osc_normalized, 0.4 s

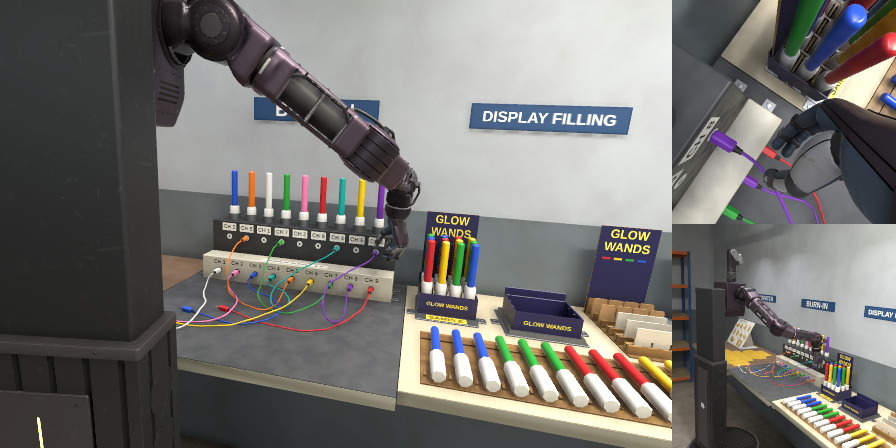R 402 -485 152, 31 61 -73, -15 -73 -67, 20, tips 12 23 104, 20 55 105, 6 56 105, -8 34 55, -18 33 50. Base. Camera -567 -368 421, 98 1 -20, 2 -100 5

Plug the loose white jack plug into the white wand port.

[0.001, -0.001, 0.085, 0.000, 0.000, 0.000, 0.52, 0.000, 0.000, 0.000, 0.000, 0.000, 0.000, 0.000, 0.000, 0.000, 0.000, 0.000, 0.000, 0.000, 0.000, 0.000, 0.000, 0.000, 0.000]
